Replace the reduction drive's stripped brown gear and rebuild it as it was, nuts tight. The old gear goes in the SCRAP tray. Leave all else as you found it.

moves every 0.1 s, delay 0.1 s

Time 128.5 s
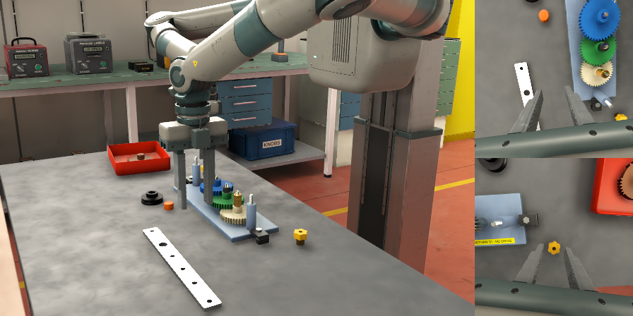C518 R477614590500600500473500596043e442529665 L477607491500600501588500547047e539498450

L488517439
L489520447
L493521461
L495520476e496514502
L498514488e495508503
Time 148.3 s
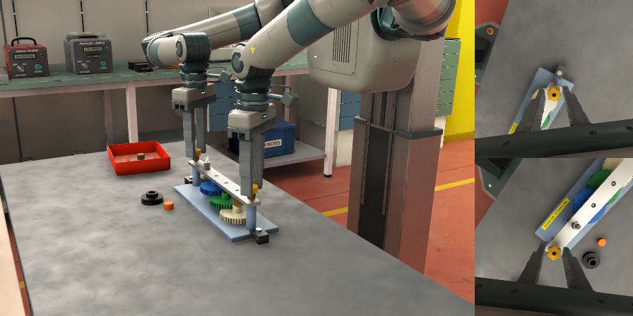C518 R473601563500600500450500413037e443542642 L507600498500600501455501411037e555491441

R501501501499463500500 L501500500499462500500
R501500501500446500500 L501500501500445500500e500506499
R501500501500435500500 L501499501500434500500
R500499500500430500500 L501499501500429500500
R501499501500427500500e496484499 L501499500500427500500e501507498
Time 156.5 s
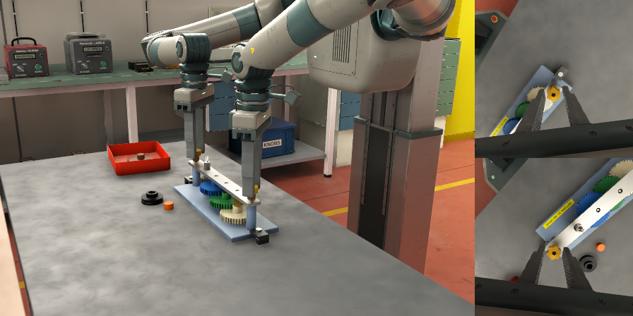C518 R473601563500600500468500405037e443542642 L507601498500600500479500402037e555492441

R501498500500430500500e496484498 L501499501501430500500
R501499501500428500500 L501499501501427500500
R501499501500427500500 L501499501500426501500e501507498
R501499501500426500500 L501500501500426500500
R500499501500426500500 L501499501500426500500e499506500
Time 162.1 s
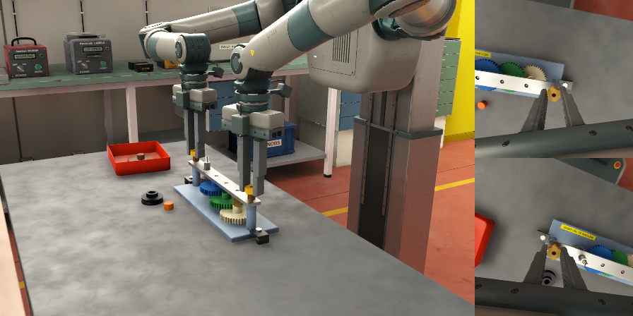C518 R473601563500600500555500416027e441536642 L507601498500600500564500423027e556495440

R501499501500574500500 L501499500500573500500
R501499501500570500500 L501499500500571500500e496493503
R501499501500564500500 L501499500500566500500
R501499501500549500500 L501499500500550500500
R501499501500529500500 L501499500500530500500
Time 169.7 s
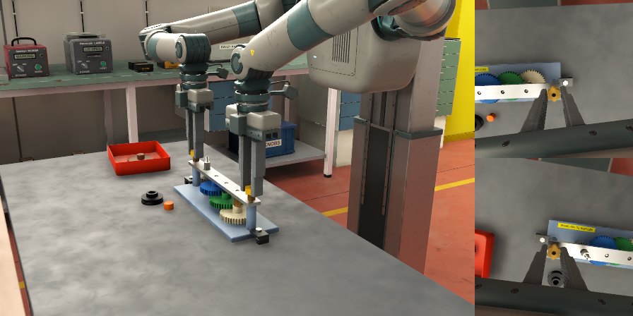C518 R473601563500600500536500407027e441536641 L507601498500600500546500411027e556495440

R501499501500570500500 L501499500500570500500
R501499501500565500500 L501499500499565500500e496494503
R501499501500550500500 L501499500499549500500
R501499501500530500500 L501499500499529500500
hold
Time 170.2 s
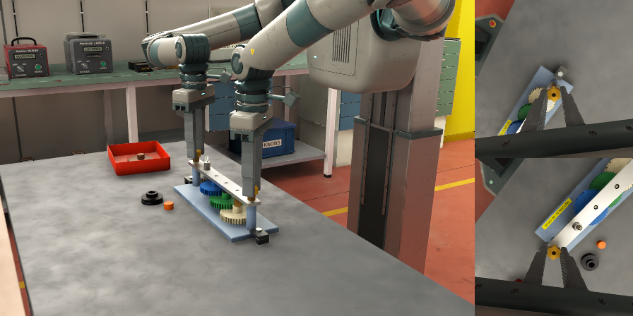C518 R473601563500600500450500413027e443542642 L507601498500600500461500408027e555492441

hold
hold
hold
R501499501500500500510 L501499500500500500510
hold
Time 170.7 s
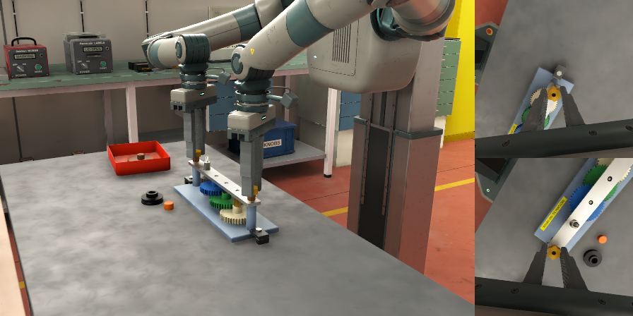C518 R473601563500600500445500417027e443543642 L507601498500600500455500411027e554492441

hold
hold
R500499500500496500500 L500499501499496500500
R500499500500481501500 L500499501499481500500
R501499500500462501500e497490499 L501499501500462500500
R501500501500445500500 L501499501500445501500
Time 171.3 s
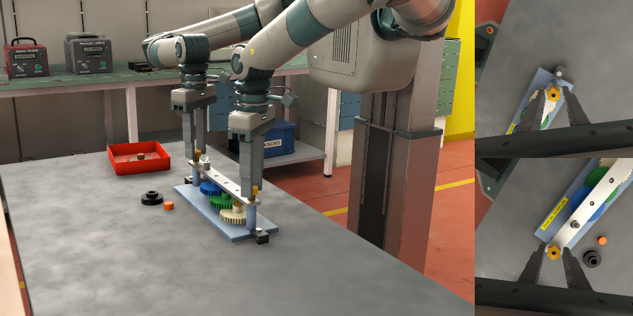C518 R473601563500600500450500414037e443543642 L507601498500600500460500408037e554492441

R501500501500435500500 L501499501500435501500e501505498
R501499501500430500500 L501500501500430500500
R501499501500427500500 L501499501500427500500
R501499501500426500500 L501499501500426500500e502507498
R501499500500426500500e496485498 L501499501500426501500
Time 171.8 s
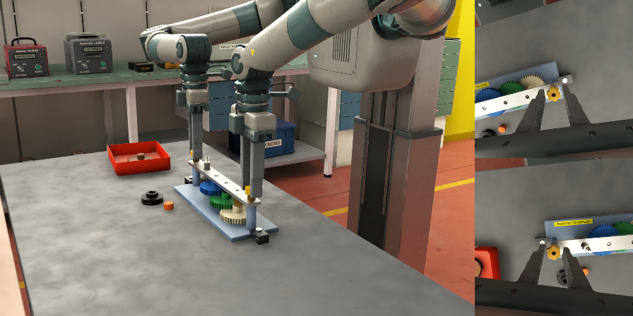C518 R473601563500600500534500406037e442537642 L507601498500600500545500411037e555494440

R501499501500427500500 L501499501500427501500
R501498500500427500500 L501499501500427501500
R501499501500427500500 L501500501500426500500e501508498
R500499500500426500500 L501500501500426500500
R501500501500426500500e498486498 L500499500500426500500e501506499
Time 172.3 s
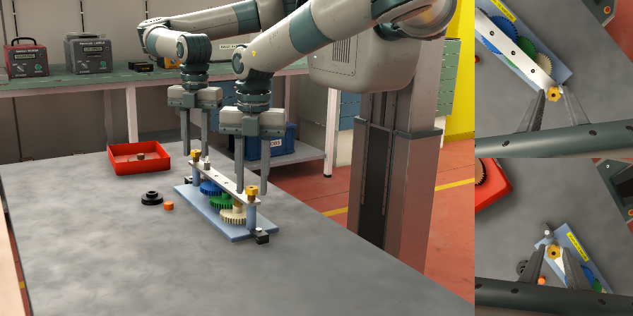C518 R473601563499600500598501482037e440531641 L507601498500600500600500494037e557497439

R500499501500426500500 L500499501500426500500
R501499501500426500500 L501499501500426501500
R501499501500426500500 L501499501500426501500e502507498
R501499501501426500500 L501499501500427501500
R501499501501427500500 L501499501501427500500
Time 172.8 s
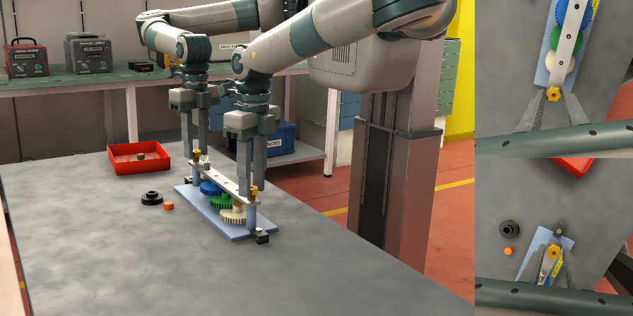C518 R473601563500600500564501577037e439526641 L507601498500600499555501583037e558500439

R501499501500427500500e499488497 L501500501501426500500e501506499
R500499501500427500500 L501499500501426500500
R500499501500426500500 L501499501500426500500
R501499501500426500500 L501499501500426500500
R501499501500426500500e499488496 L500499501500427500500e501508498
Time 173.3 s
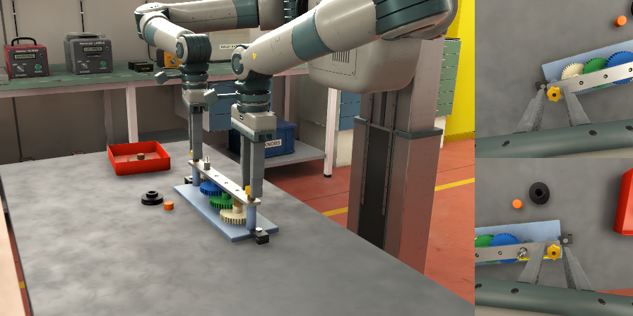C518 R473601563500600500466500594037e439521640 L507601498500600500456500590037e559503438

R501500501500428500500 L500500501500428501500
R500499500500432500500 L500499501500432501500
R500499501500442501500 L501499501500441501500e502507499
R501499501500461500500 L501499501500461500500
R501499501500479500500 L501499501500480500500
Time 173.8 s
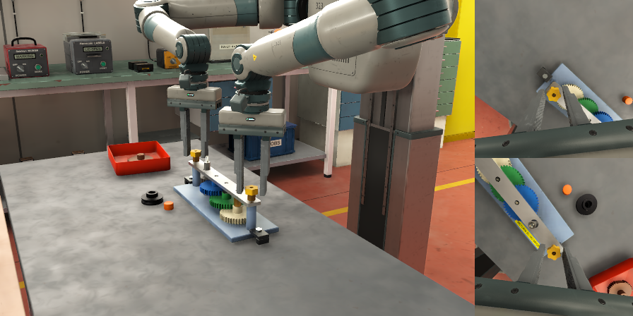C518 R473601563500600500403500524037e438517639 L507601498500600500401500513037e560507437

hold
hold
hold
R501499501500500500463 L501499501500500500463
hold
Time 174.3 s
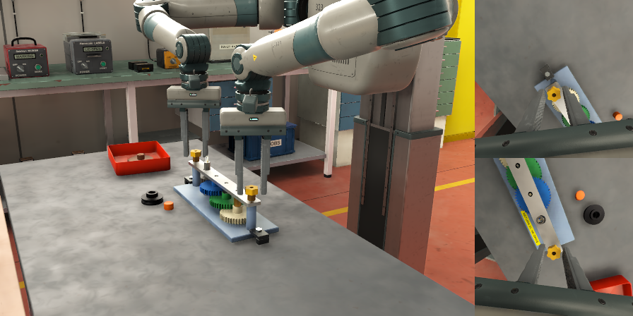C518 R473601563500600500400500506037e438516639 L507601498500600500400500495037e560507437

hold
hold
hold
R501499501500511500500 L501499501500509500500
R501499501500528500500 L501499501500524500500
R501499501500547500500e500505500 L501499501500541500500e496495501
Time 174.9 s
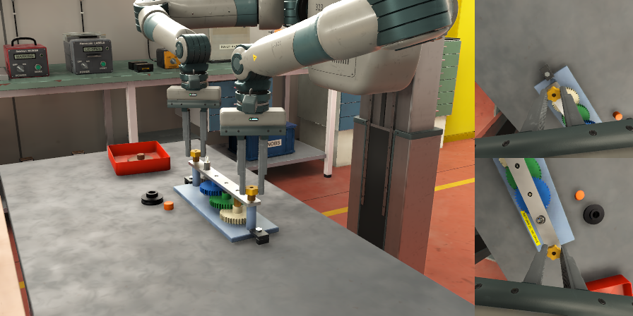C518 R473601563500600500400500508027e438516639 L507601498500600500400500497027e560507437

R501499501500561500500 L501499501500555500500
R501499501500568500500 L501499501500563500500
R501499501500572500500 L501499501499567500500e496493502
R501499501500573500500 L501499500499568500500
R501499501500574500500e501510501 L501499500499568500500
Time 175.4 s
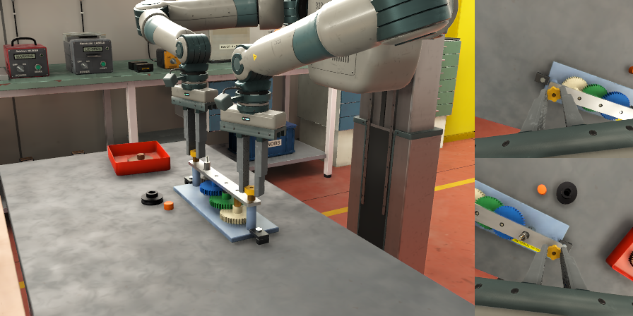C518 R473601563500600500437500578027e439520639 L507601498500600500424500565027e559505438

R501499501500574500500 L501499500499569500500
R501499501500574500500 L501499500499569500500e495492503
R501499501500574500500 L501499500499569500500
R501499501500573500500 L501499500499569500500
R501499501500573500500 L501499500499569500500e495493503
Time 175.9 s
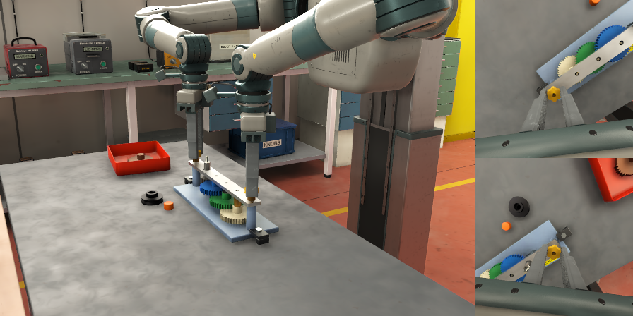C518 R473601563500600500536500593027e439524640 L507601498500600501510499599027e559502438

R501499501500574500500 L501499500499569500500
R501499501500574500500e502511501 L501499500499568500500e494491504
R501499501500574500500 L501499500499568500500
R501499501500574500500 L501499500499569501500
R501499501500574500500 L501499500499569501500e496493503
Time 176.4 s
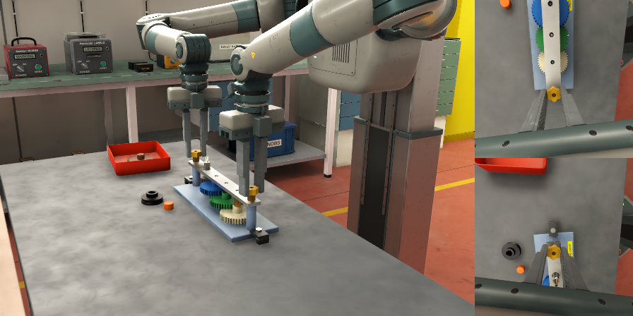C518 R473601563500600500599500516027e440529641 L507601498500600501588499547027e557499439

R501499501500570500500 L501499500499569501500
R501499501500564500500 L501499500499569501500
R501499501500555500500e502509501 L501499500499565501500e496493503
R501499501500544500500 L501499500499558501500
R501499501500537500500 L501499500499549501500
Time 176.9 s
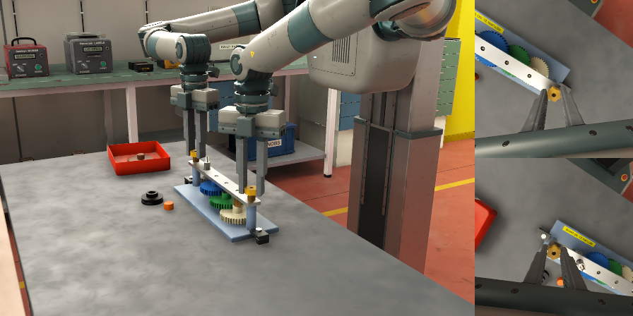C518 R473602563500600500570500429027e441535641 L507601498500600500589500454027e556496440

R501499501500533500500 L501499500500541501500
R501499501500525500500 L501499500500535500500
R501499501500515500500 L501499500500532500500
L501499500500525500500
hold
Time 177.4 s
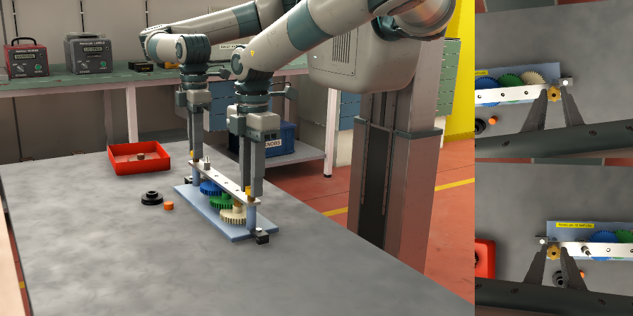C518 R473602563500600500534500406027e441537642 L507601498500600500547500412027e555495441

hold
hold
hold
R501499501500502501500 L501499500500502500500
R501499501500512501500 L501499500500511500500e497497502
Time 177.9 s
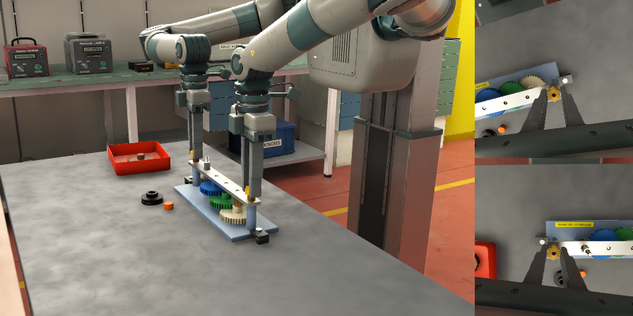C518 R473602563500600500532500405027e441537642 L507601498500600500535500406027e555495441

R501499501500522500500 L501499500500521500500
R501499501500529500500 L501499500500528500500
R501499501500530500500 L501499500500529500500
R501499501500522500500 L501499500500521500500
L501499500500512500500
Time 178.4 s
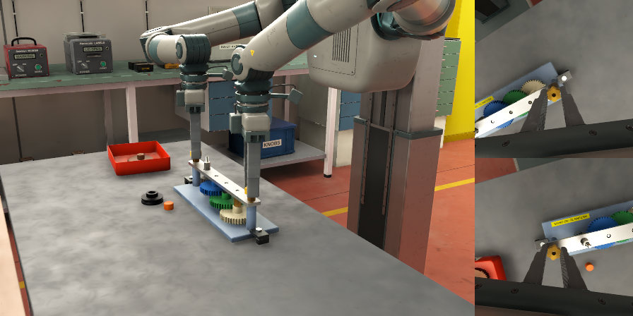C518 R473602563500600500505500400027e442539642 L507601498500600500509500400027e555493441

hold
hold
hold
hold
R501499501500505500500 L501499500499503500500
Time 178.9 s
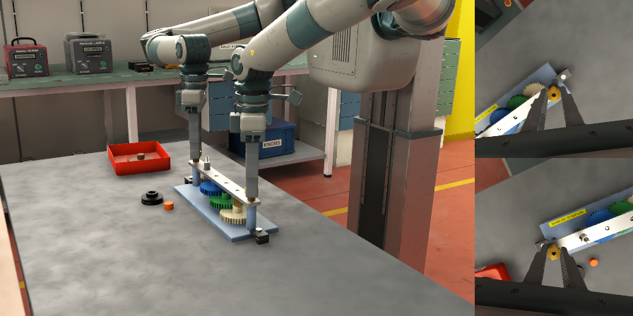C518 R473602563500600500495500400027e442540642 L507601498500600500499500400027e555493441

R501499501500510500500 L501499500499507500500
R501499501500517500500 L501499500499516500500
R501499501500522500500 L501499501500521500500e503510497
R500499501500519500500 L501499501500519500500
hold
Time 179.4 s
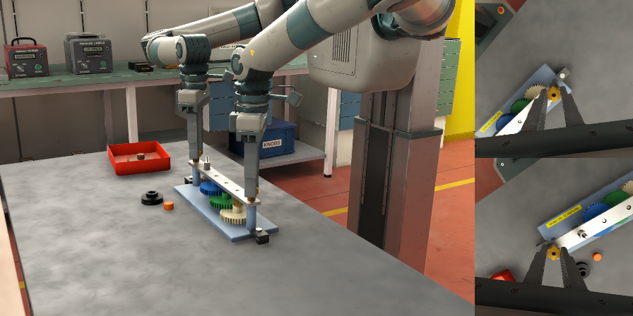C518 R473602563500600500478500403027e442541642 L507601498500600500483500402027e555494441

hold
hold
hold
hold
R501499501500502501516 L500499501499501500516
hold
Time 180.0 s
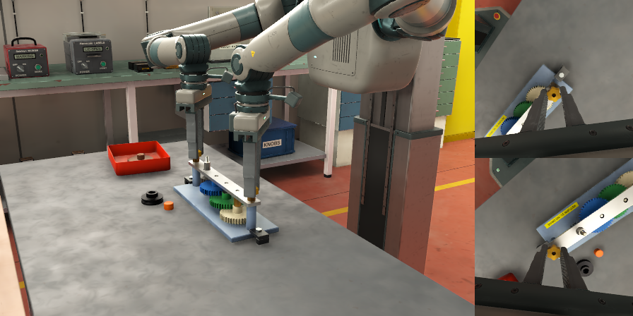C518 R473602563500600500472500404027e443541642 L507601498500600500476500403027e556495440

hold
L501499500
R501495500500497500500 L501494500
R501487500500491500500e496488500 L501485501
R499479500500485500500 L503472498
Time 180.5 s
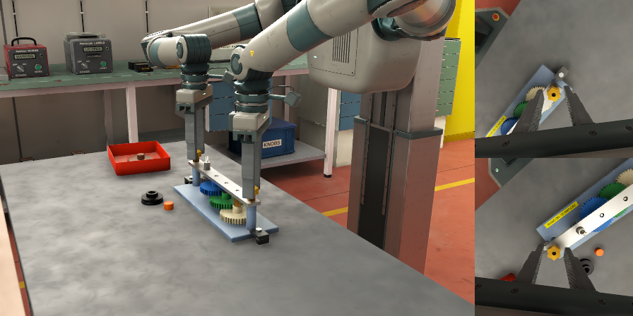C518 R473601563499600500471500404043e443541642 L507601498500600499475499403043e555495440

R497476499500480500500 L505458493
R495479496500478500500 L510452483
R491485492500477500500 L516454472
R486494488500476500500 L519463468
R481503485500476500500 L517473471
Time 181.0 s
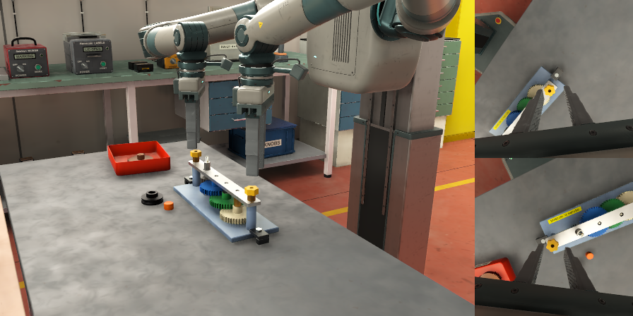C518 R471594562500600500497500400043e441534640 L509586493500600499475499403043e565487438

R478510483500476500500 L512482479
R476513482500476500500
R475515482500476500500 L503495496500500500500
R475515482500476500500
R475515481499476501500
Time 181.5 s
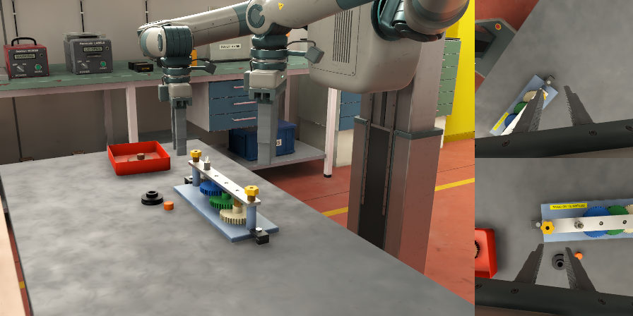C518 R462597554500600501531500405043e441534636 L514579485500600500475500403043e577485435

R475515480499476501500
R476516481499476501500
R477517483499476500500
R480519485500476500500
R483522488499476500500
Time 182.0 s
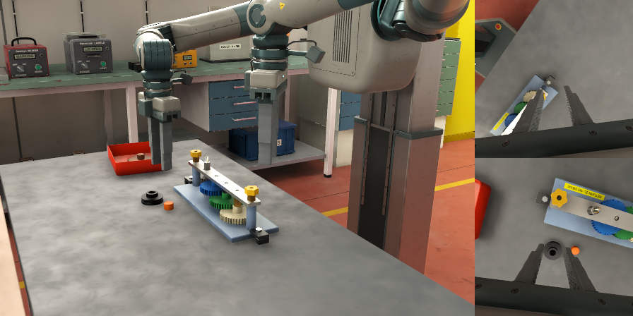C518 R452604546500600500561500421043e442535631 L514579485500600500475500403043e578485435

R488524492499477501500
R493524495499479501500
R497519498500484501500
hold
R500505501
